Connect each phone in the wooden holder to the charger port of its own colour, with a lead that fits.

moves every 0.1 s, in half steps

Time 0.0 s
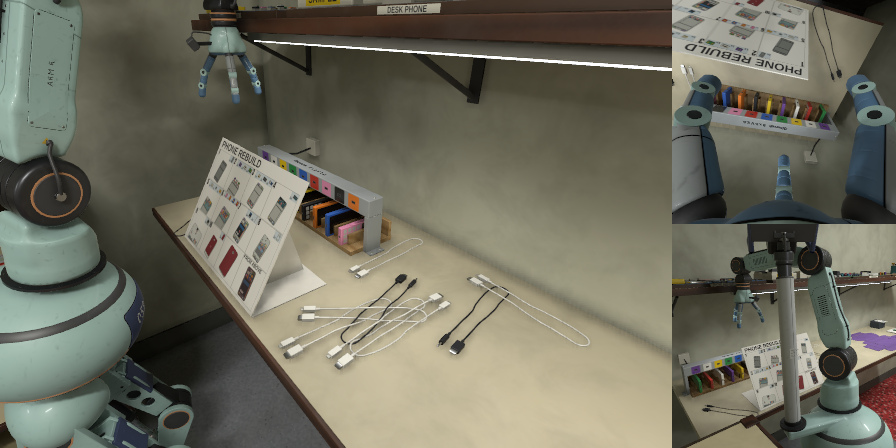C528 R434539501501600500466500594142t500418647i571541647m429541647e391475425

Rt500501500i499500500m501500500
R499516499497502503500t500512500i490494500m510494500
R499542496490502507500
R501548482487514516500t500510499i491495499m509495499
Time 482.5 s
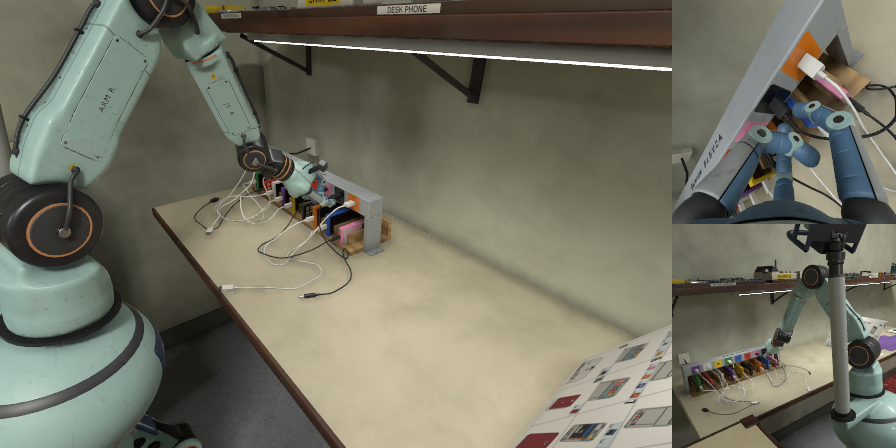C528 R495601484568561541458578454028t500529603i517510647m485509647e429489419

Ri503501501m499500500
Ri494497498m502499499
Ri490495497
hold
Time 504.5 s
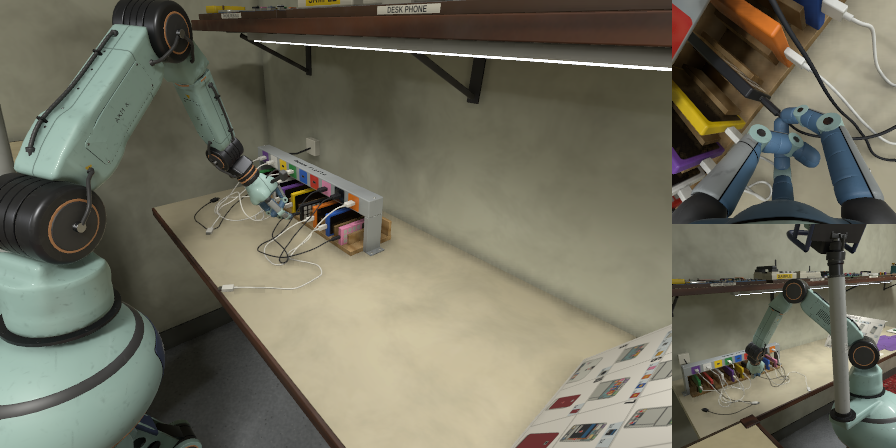C528 R465624498561578511446552434011t500529603i506501643m494500643e418503441

R506508506
R507502507m508499496
R509500506
R509500506
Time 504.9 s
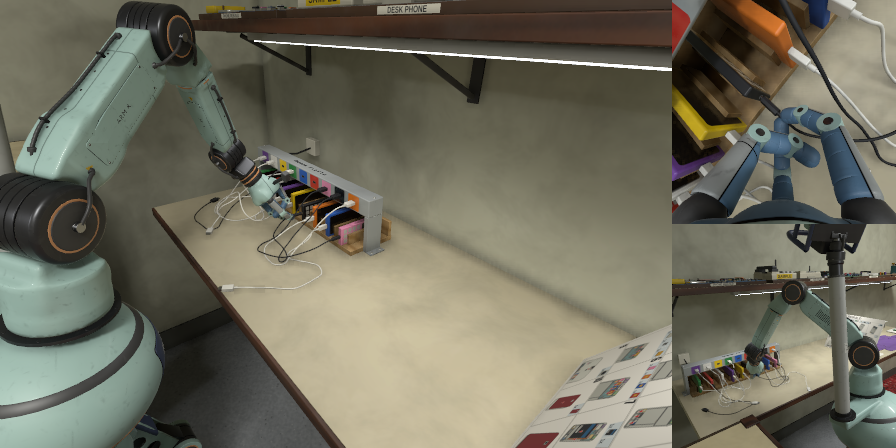C528 R466625499561578511446551434011t500529603i506501643m494500643e419505442

R510498507
R510498510
R509498508
hold
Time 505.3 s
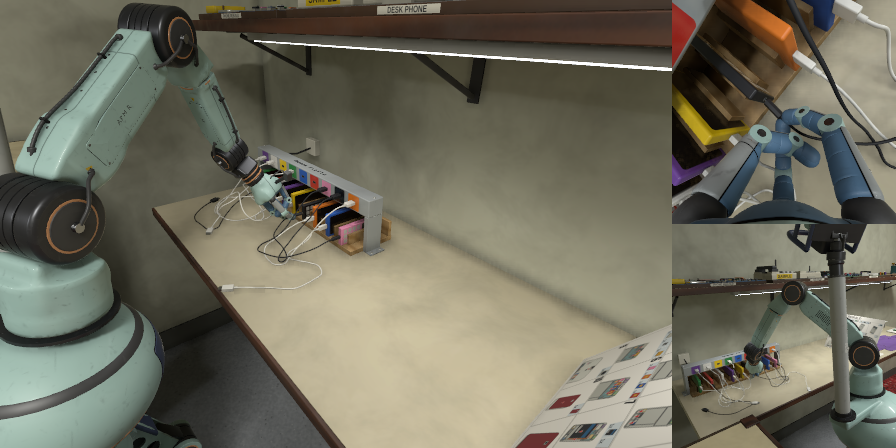C528 R468624500561579511446551434011t500529603i505503643m495502643e419505442

hold
hold
R509500506
R510500507
R511500508i490493494m511495493
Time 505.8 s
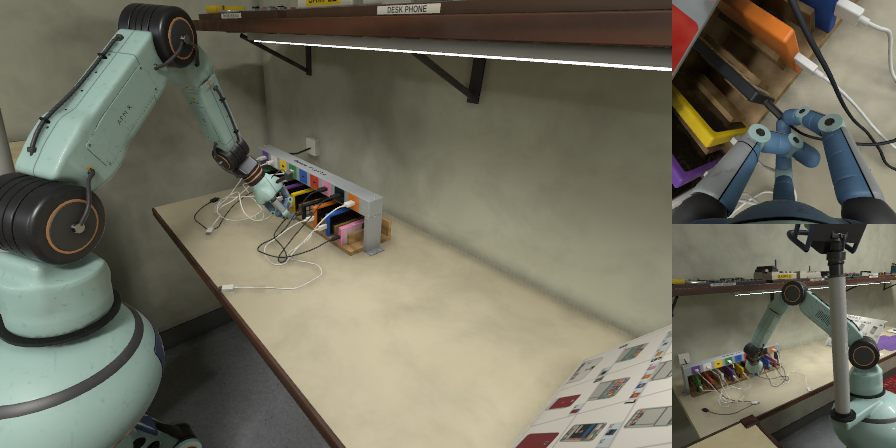C528 R468624500561579511446551434011t500529603i505504643m495502643e420506442

R510498510i491495495m514493491
R510498510i492495495
R511498508i488492492m513493491
R511500508i486491491
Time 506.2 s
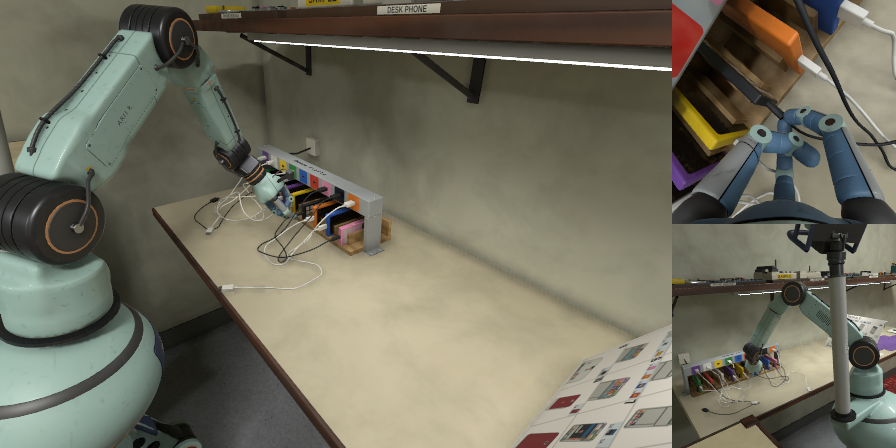C528 R469624501561579511445551434012t500529603i506505643m496504643e420506442

hold
Ri487490491
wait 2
R506502503
R500502500
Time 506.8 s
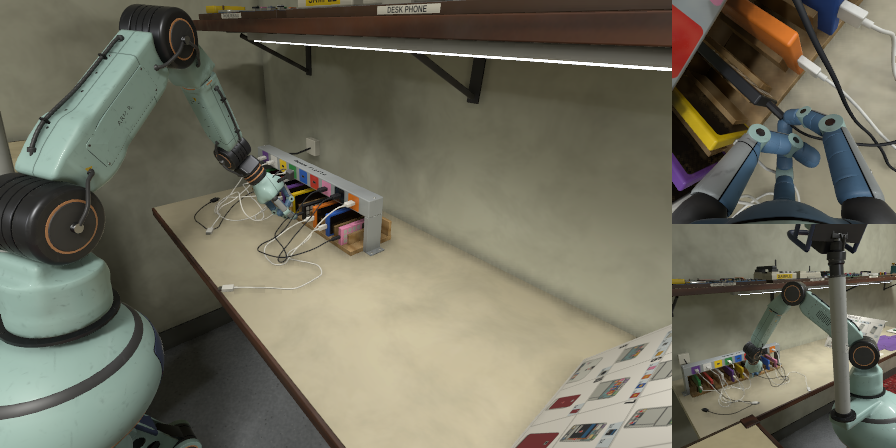C528 R469624501561579511445551434012t500529603i506504643m495503643e420506442

R501502501
hold
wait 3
R501500501500500500500
hold
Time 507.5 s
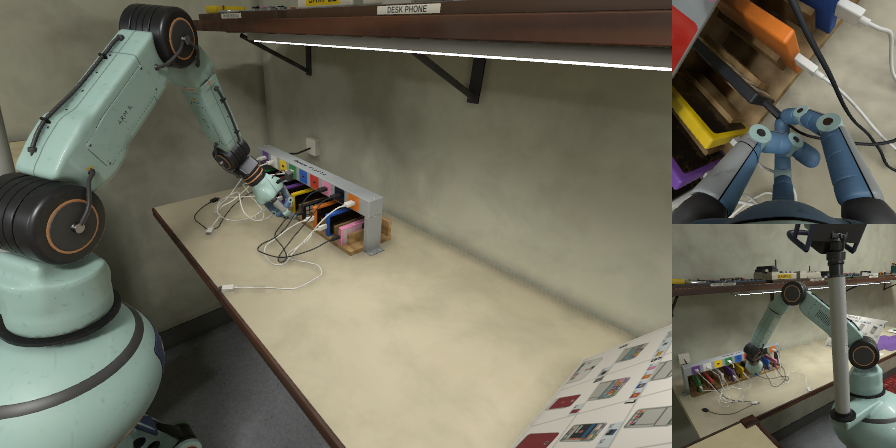C528 R468624500561579511446551433010t500529603i505501642m495500642e420506442

hold
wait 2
Ri509508504m490509505
hold
R501500501i512509505m488510505
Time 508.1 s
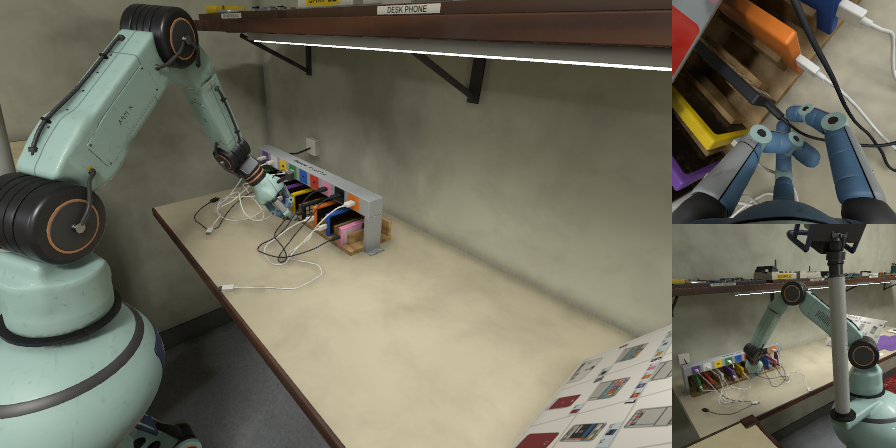C528 R469624500561579511446551434021t500529603i512507646m488507646e420506442

Ri508506503
Ri503502501m498501501
Ri499499500m501499500
hold
Ri498499499
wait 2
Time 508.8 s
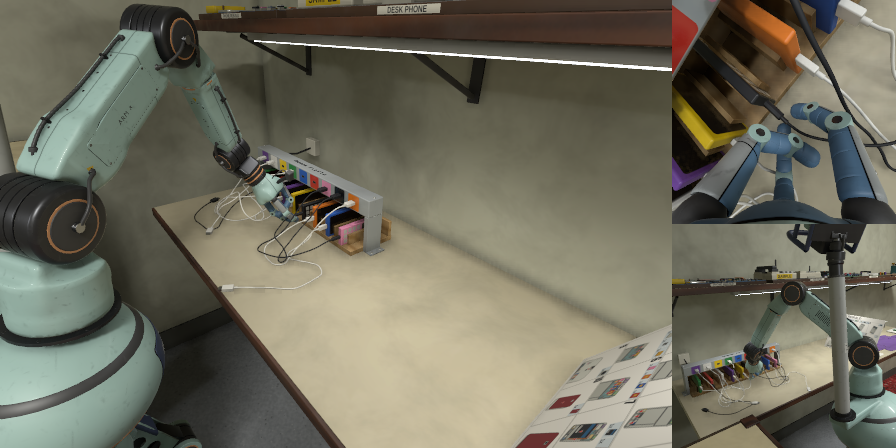C528 R469625500561579511446551434026t500529603i515509647m485509647e420506442

R490474504
R480448509500496500500
R473438505500478503500
R470444496499460504500
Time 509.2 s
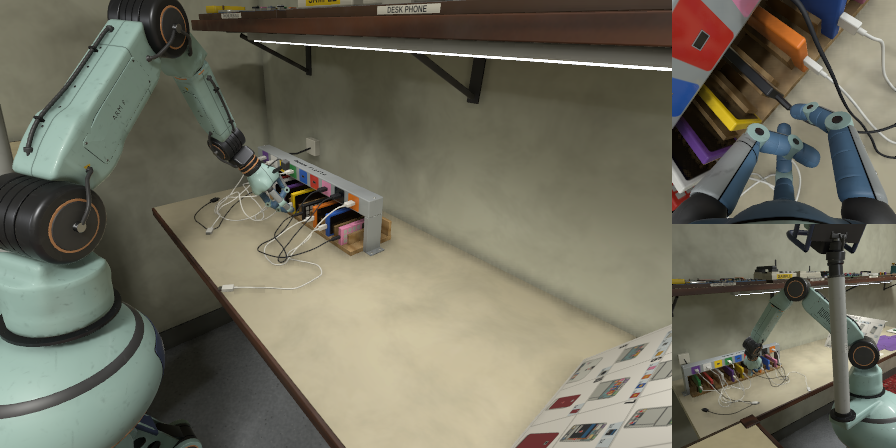C528 R466618502560579513448551432026t500529603i515509646m485509647e417499438

R469452492497446503500
R469464492496438504500
R467470493496434504500
R466474495496434504500
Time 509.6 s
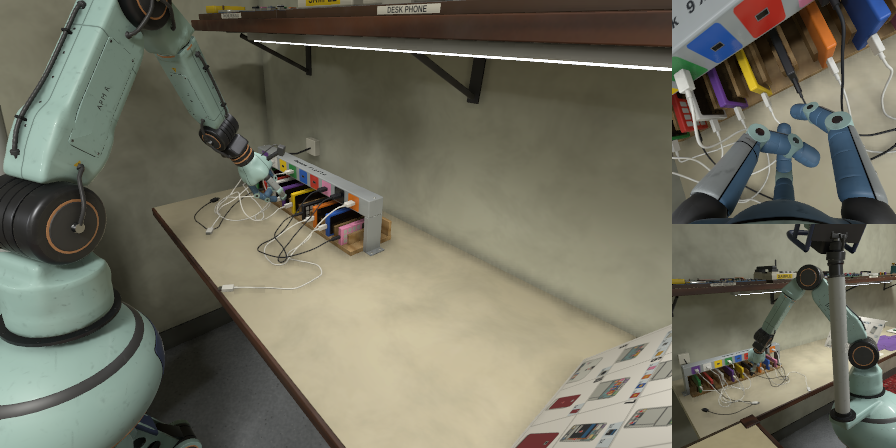C528 R458607501546581536484548414026t500529603i515509646m485509647e416489425

R462478496496434501500
R458480498496432501500
R459484499496436501500
R460486500497438500500
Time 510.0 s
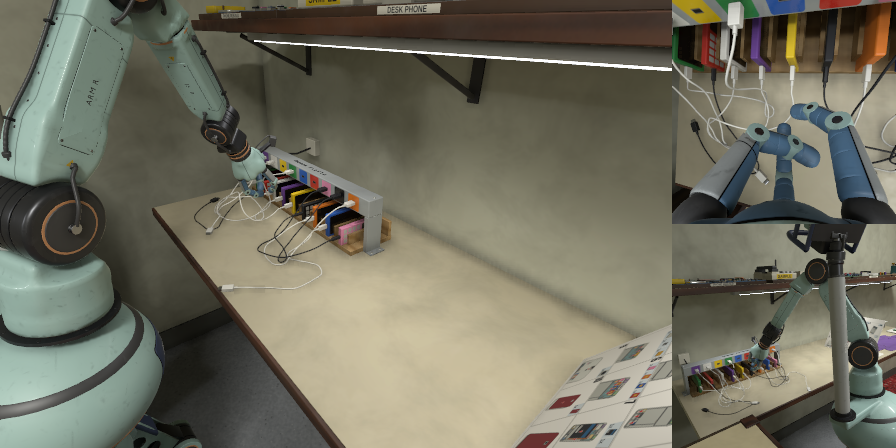C528 R448603501523583550527544414026t500529603i515509646m485509647e417484417

R460488500496436499500
R459490502496436499500
R459490502496434499500
R458492503497432497500
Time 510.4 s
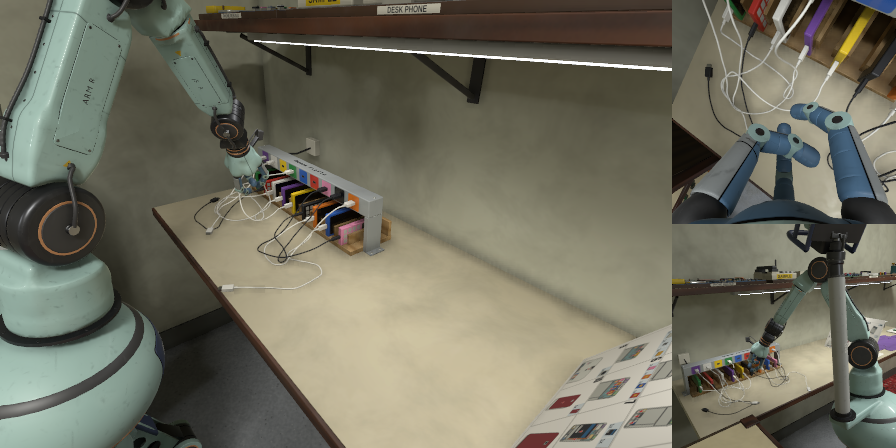C528 R439601501499585553564541435026t500529603i515509646m485509647e418483414

R459494505499434499500
R460496506497436497500
R460498506497436497500
R460500506496436499500
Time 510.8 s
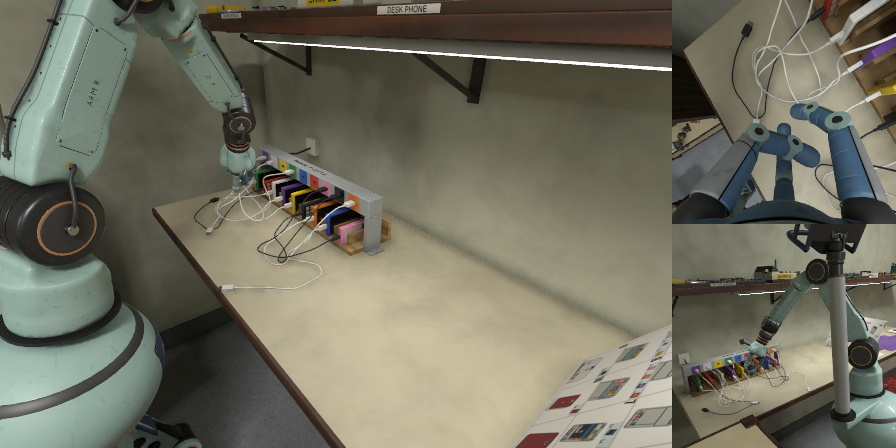C528 R429600502477586545588538473026t500529603i515509646m485509647e420485417

R462500505494436497500
R463502506496434496500
R463504506496434496500
R463506506496434496500
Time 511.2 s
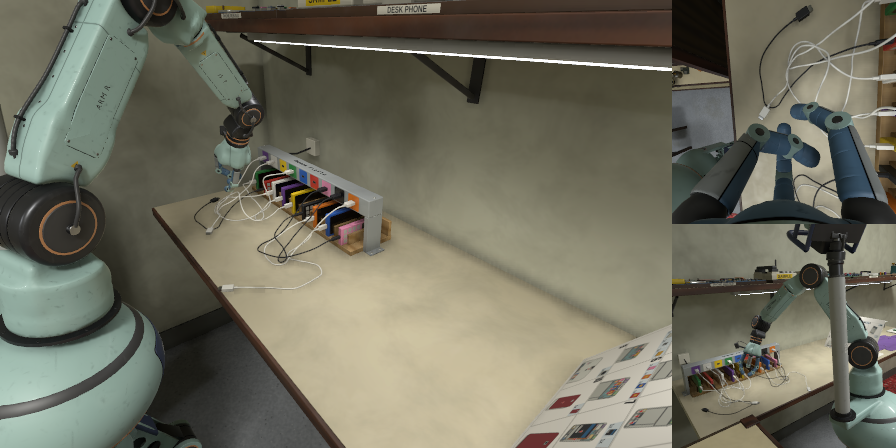C528 R420601502462589526592535517026t500529603i515509646m485509647e421489424

R465506507494438497500
R468506507493438496500
R468510507491438494500
R468512507491434494500
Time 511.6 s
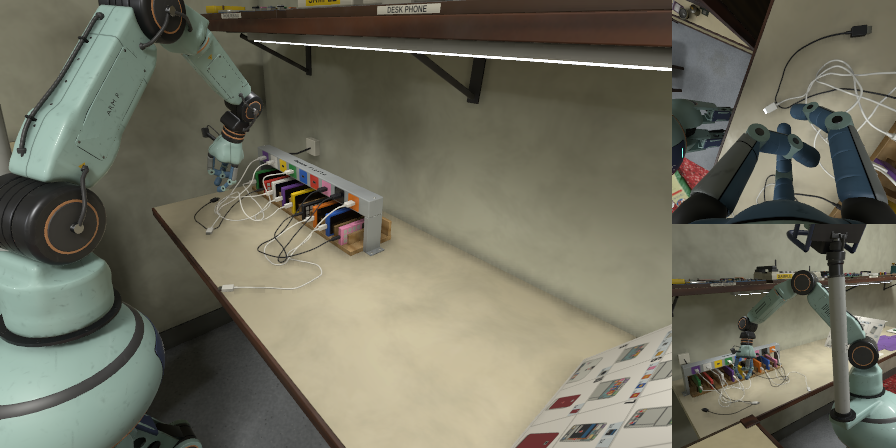C528 R414602503458591505579533551026t500529603i515509646m485509647e419496433

R468514507490434496500
R469514506489436494500
R472516506487438493500
R475518506484440493500
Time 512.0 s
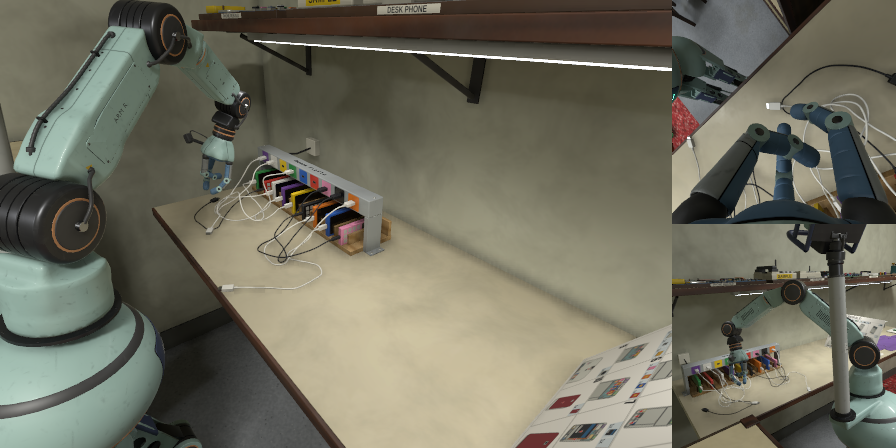C528 R407605504468592476543537582026t500529603i515509646m485509647e414505444

R475524506480440492500
R476528505479442490500
R480530503476444490500
R486530500476450490500
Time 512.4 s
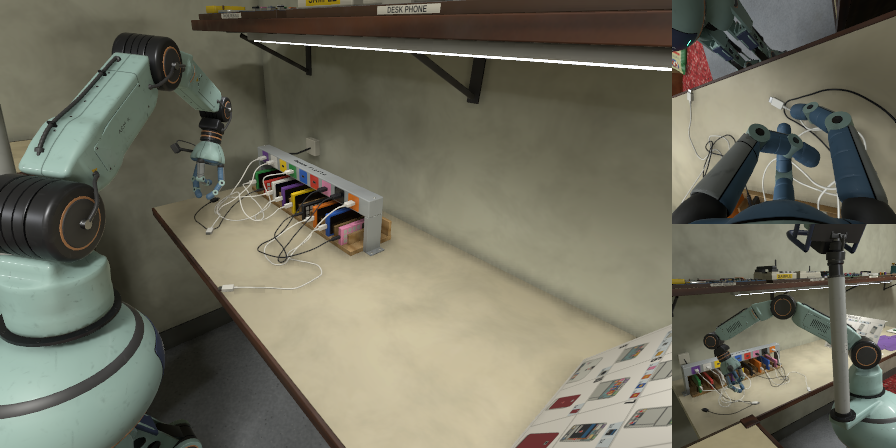C528 R403610504490587452508549587026t500529603i515509646m485509647e405520456

R490528499480460492500
R496524499483474495500
R500526497487484496500
R504528496491492497500
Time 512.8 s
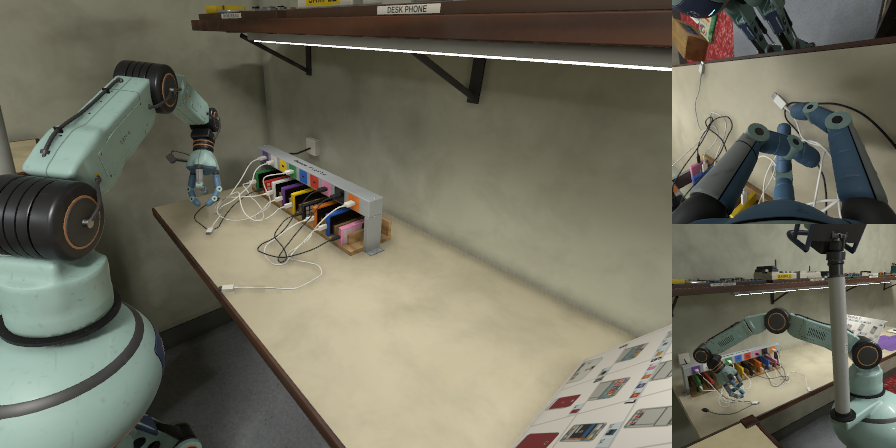C528 R402616504506580440492560579026t500529603i515509646m485509647e400531462

R503518497
R501508499
hold
hold
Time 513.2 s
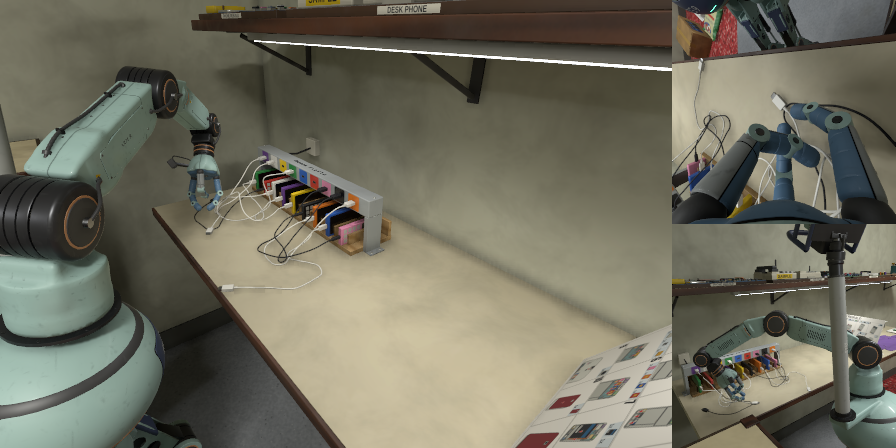C528 R402619503507579439491561578026t500529603i515509646m485509647e400533462

hold
Ri495497500m505497500
hold
hold
hold
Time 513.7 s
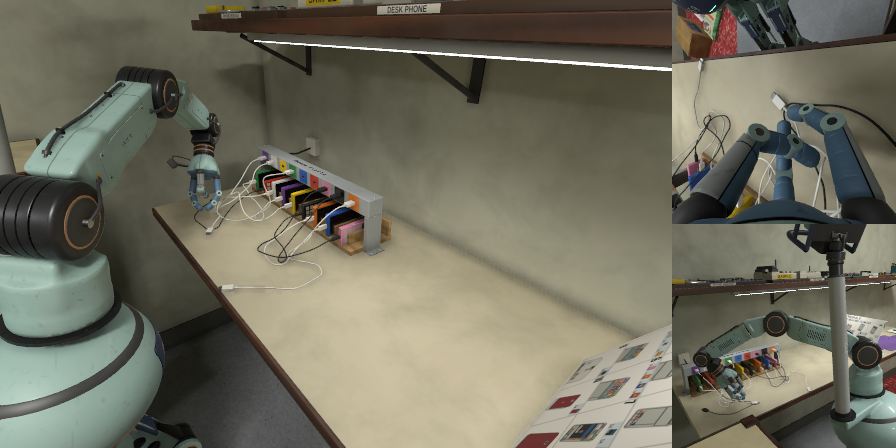C528 R402619503507579439491561578020t500529603i510506647m489506647e400533462

hold
hold
hold
hold
hold
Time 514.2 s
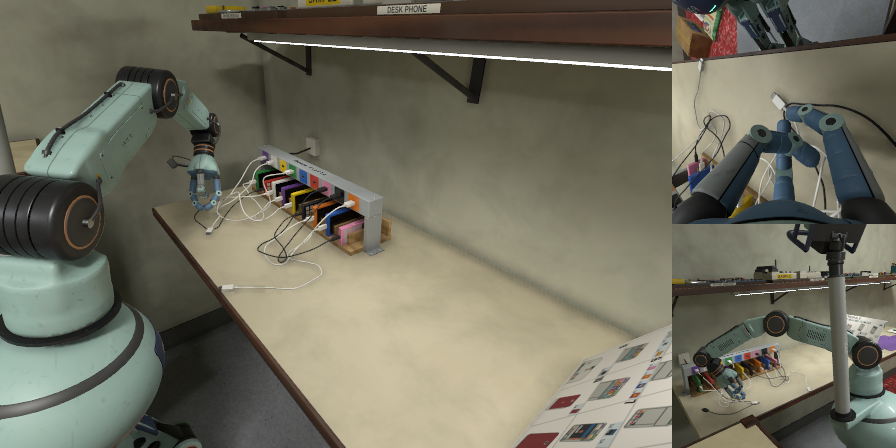C528 R402619503507579439491561578019t500529603i510506646m490506647e400533462

R507512493500504500500
R514522489499506501500
R520528486499506501500
R520528486500506500500
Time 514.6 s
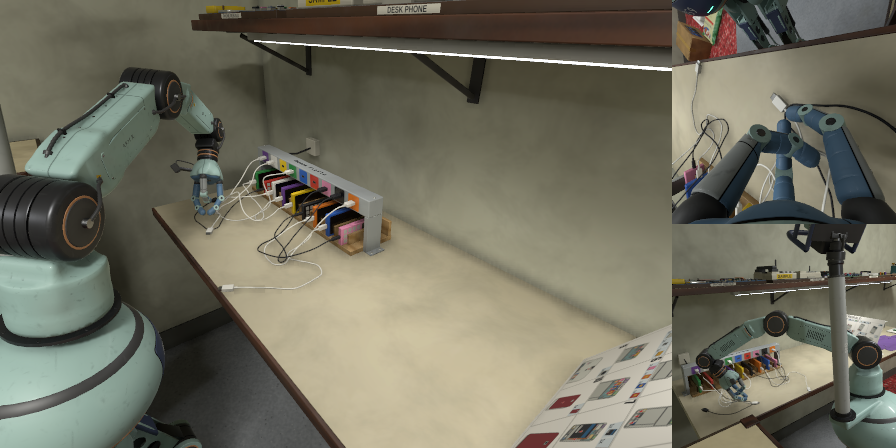C528 R405622501504579438494562578019t500529603i510506646m490506647e402534462

R520526486500506500500
R518526487500506500500
R511526491500504500500
R504522496
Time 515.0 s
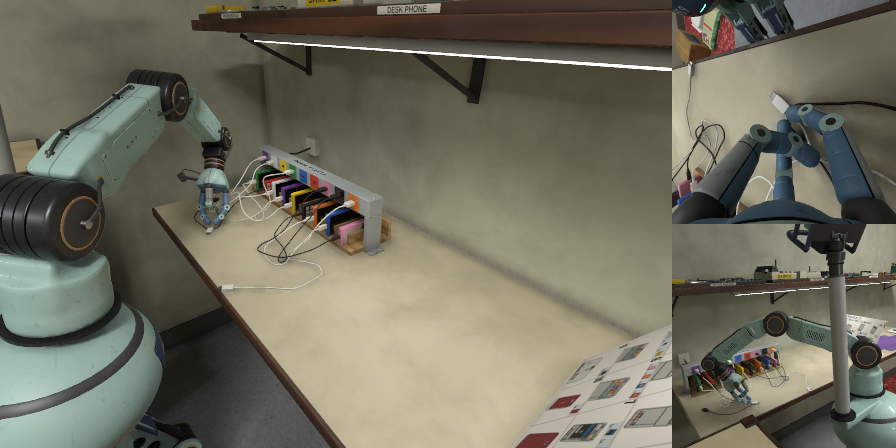C528 R408628498502578438497562578018t500529603i510506646m490506647e405535462

R500514494
R500508492
R501502484
R501500476
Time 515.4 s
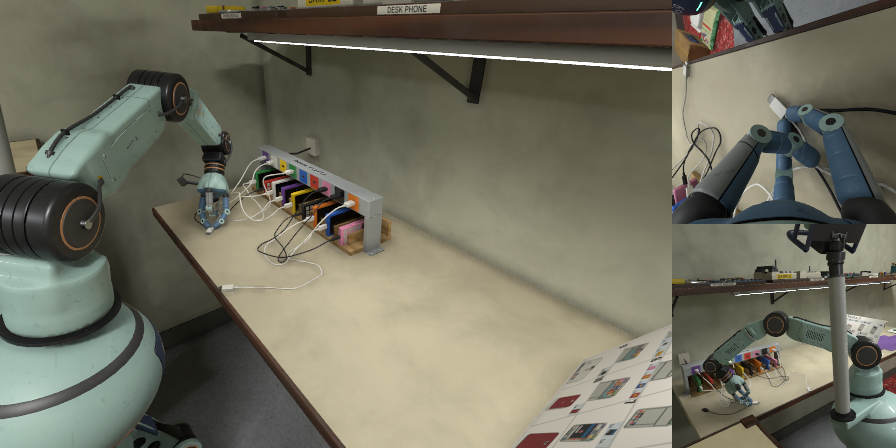C528 R408630496502579438497562578018t500529603i510506646m490506647e405534462

R501500470
R501500470
R500500475
R500500480
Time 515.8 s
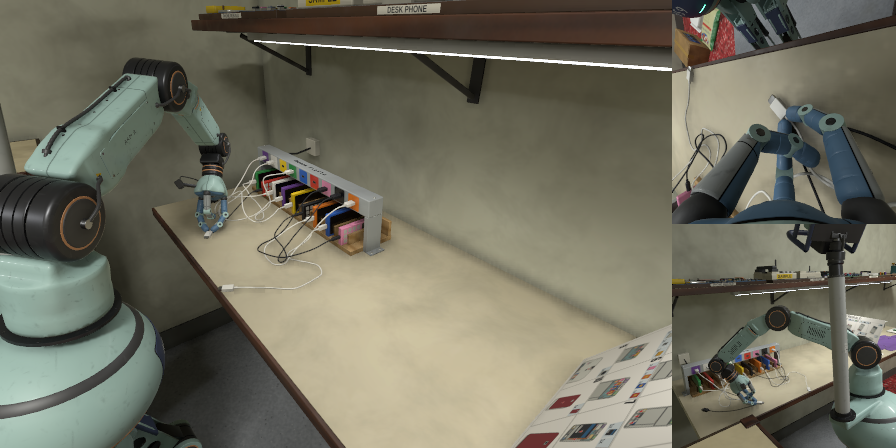C528 R408630491502579438497562579019t500529603i510506646m490507647e406529460

hold
R500500497
R500496503
R500494503
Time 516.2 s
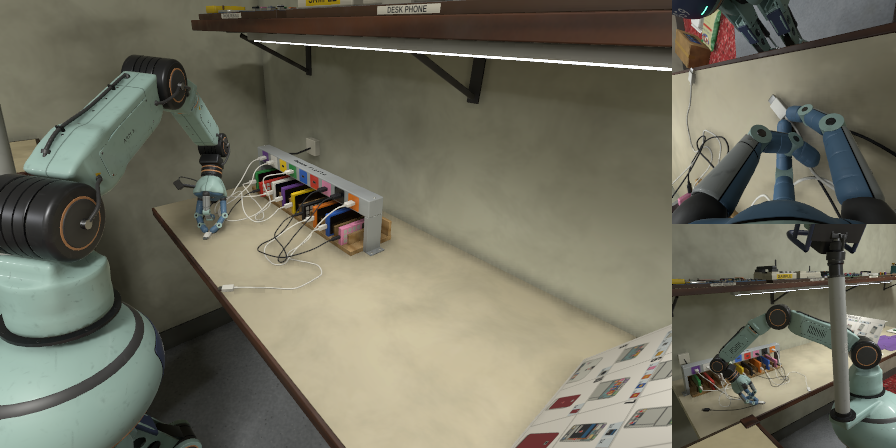C528 R408630490502579438497562579019t500529603i510506646m490506647e406528459

hold
hold
hold
hold
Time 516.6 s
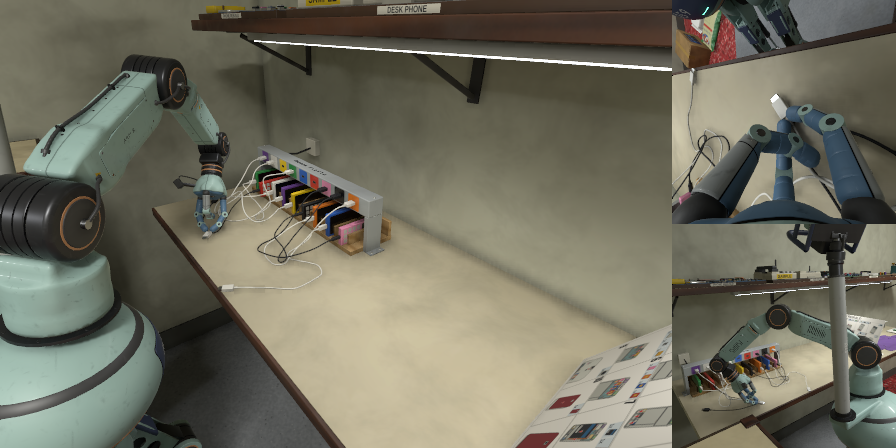C528 R408629490502579438497562578019t500529603i510506646m490506647e406528459

hold
hold
R503508506500508500500
R506516508501514499500
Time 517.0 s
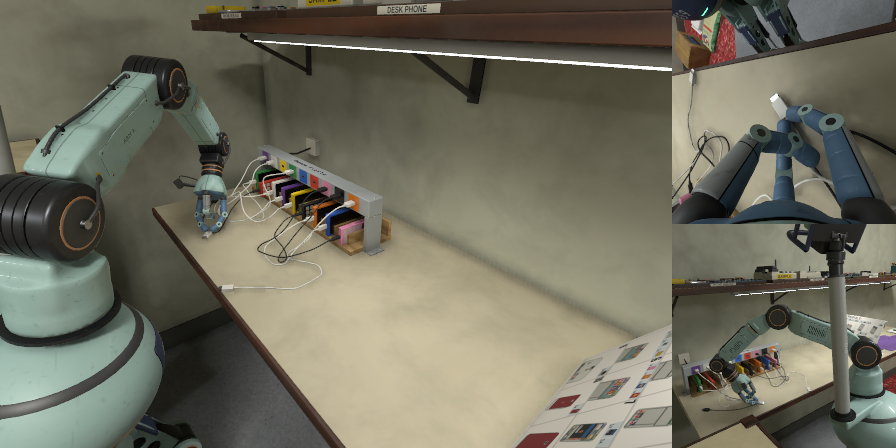C528 R409630490501579438499562579018t500529603i510506646m490506647e406528460

R506518506501510499500
R501514501500504500500
R499512499
R500512497i499506502
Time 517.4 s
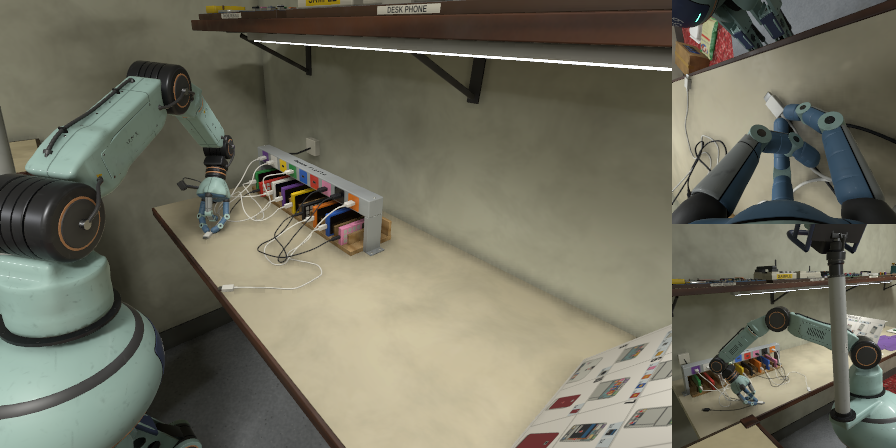C528 R409632491498579438503562579016t500529603i510502645m491501645e407531460

Ri499511503
Ri499515504
Ri499519504
Ri499523504
Ri498515503m512498493
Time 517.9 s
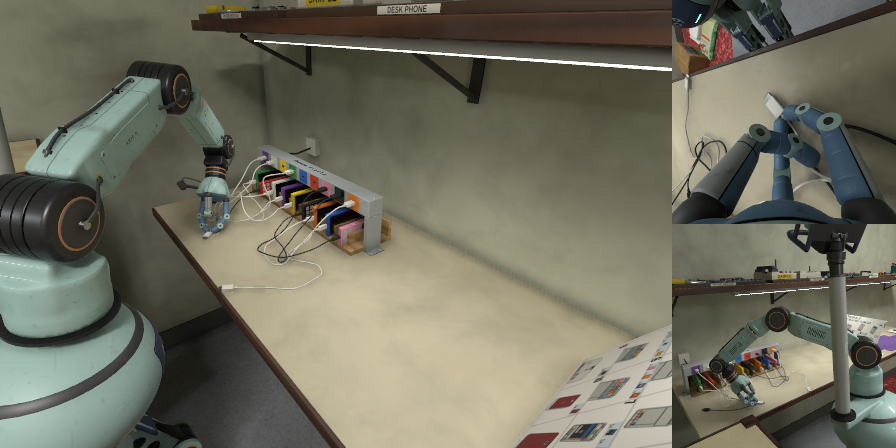C528 R409632491498579438503562579016t500529603i510502646m490501645e407531460

Ri485499491m513497492
Ri482498488
R503510497m511496491
Rm510498493
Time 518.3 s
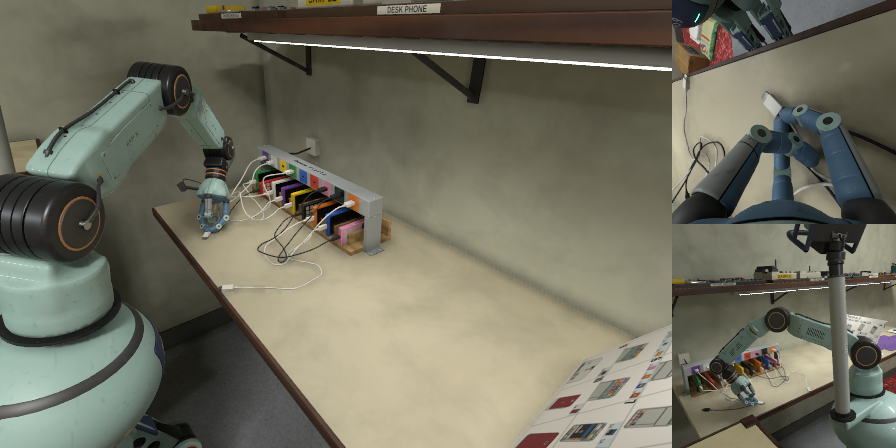C528 R409633491498579438503562579010t500529603i506500642m496498640e407531460

Rm508500496
hold
Rm508500497
hold
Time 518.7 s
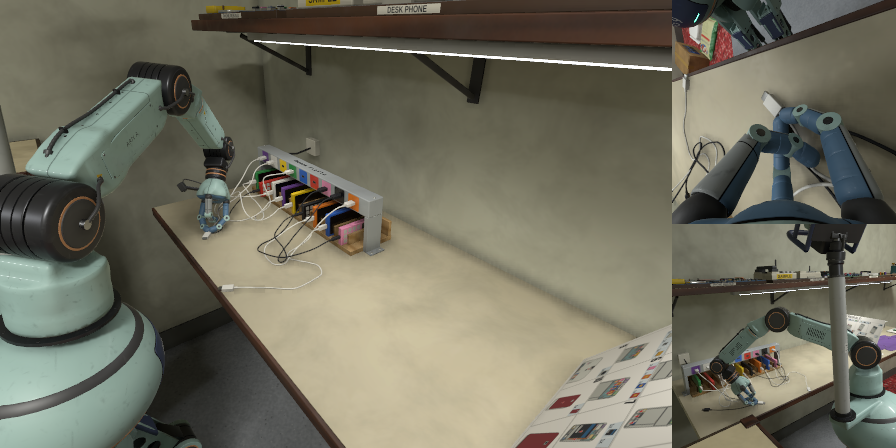C528 R409633491498579438503562579010t500529603i506500642m496498640e407531460

hold
Rm508500496
hold
R500498500
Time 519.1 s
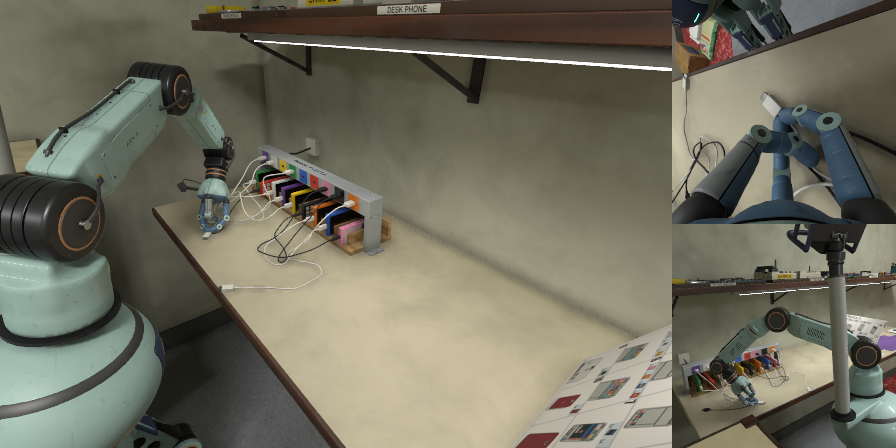C528 R409633491498579438503562579011t500529603i506499642m495498641e407531460

R499488499
R503480497500494500500
R510478496500482500500
R520482494500472500500
